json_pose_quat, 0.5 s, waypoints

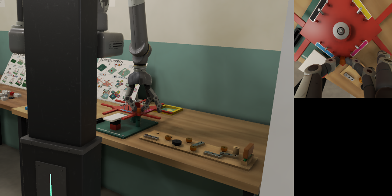R 421 -68 908, 1 -2 -100, 43 -90 2, 14, tips 0 -21 175, 30 108 170, 0 16 178, -30 94 176. Base. Camera -848 -532 1267, 92 31 -22, 33 -94 5
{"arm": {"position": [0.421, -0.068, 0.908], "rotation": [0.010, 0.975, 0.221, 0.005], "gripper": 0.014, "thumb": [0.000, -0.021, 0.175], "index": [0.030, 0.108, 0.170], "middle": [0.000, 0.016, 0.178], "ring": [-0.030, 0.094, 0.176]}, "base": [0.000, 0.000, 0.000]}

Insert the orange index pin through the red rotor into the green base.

{"arm": {"position": [0.422, -0.068, 0.907], "gripper": 0.024, "thumb": [0.000, -0.025, 0.175], "index": [0.030, 0.109, 0.169], "middle": [0.000, 0.022, 0.178], "ring": [-0.030, 0.096, 0.175]}}
